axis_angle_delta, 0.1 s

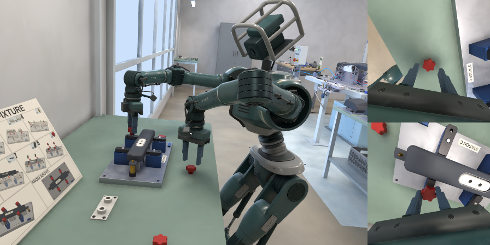R 563 -53 109, 0 0 -100, -30 95 0, 34. L 353 150 57, 0 0 -100, 69 -72 0, 49. Base. Camera 622 1113 482, -22 -94 -28, -98 21 7

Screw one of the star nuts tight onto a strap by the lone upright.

right rotation: 0.00 0.00 1.00 1.0; gripper: 0.0
left position: 0.0 0.0 0.0
base: 0.0 0.0 0.0
